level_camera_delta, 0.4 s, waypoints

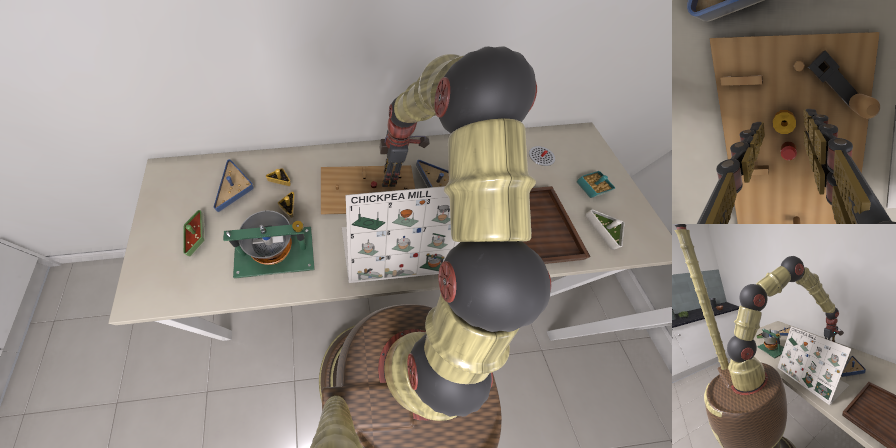R 182 812 607, 0 100 0, 3 0 -100, 45. Camera 873, 0 89 46, 100 0 0

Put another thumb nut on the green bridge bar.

R501523500
